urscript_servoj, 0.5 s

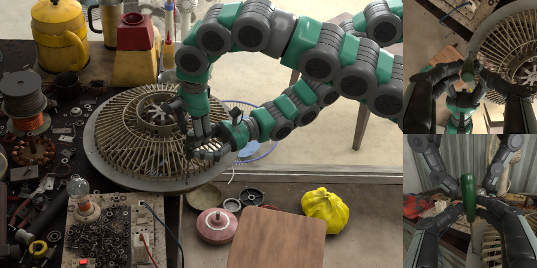R joints -28 19 8 24 141 23 -84, 787 242 185, 64 76 3, 76 -65 3, 17, tips 0 -17 145, 12 17 147, -12 17 146. L joints -9 20 7 3 -7 34 140, 791 245 229, 4 1 -100, 82 -57 2, 34, tips 0 26 145, 12 -25 147, -12 -25 147. Camera 435 1195 1163, 24 -70 -67, -94 -35 3
servoj([-0.4818, 0.3344, 0.1381, 0.4247, 2.4613, 0.3929, -1.4605]) # right
rq_move(221) # right
set_thumb([0.000, -0.017, 0.145]) # right
set_index([0.012, 0.017, 0.147]) # right
set_middle([-0.012, 0.017, 0.146]) # right
servoj([-0.1575, 0.3512, 0.1215, 0.0611, -0.1298, 0.5972, 2.4424]) # left
rq_move(187) # left
set_thumb([0.000, 0.026, 0.145]) # left
set_index([0.012, -0.025, 0.147]) # left
set_middle([-0.012, -0.025, 0.147]) # left

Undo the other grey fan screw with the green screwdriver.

servoj([-0.4813, 0.3346, 0.1377, 0.4244, 2.4599, 0.3927, -1.4593]) # right
rq_move(251) # right
set_thumb([0.000, -0.001, 0.138]) # right
set_index([0.012, 0.004, 0.142]) # right
set_middle([-0.012, 0.007, 0.142]) # right
servoj([-0.0063, 0.3415, 0.0290, 0.0824, -0.0373, 0.5817, 1.3377]) # left
set_thumb([0.000, 0.025, 0.145]) # left
set_index([0.012, -0.024, 0.147]) # left
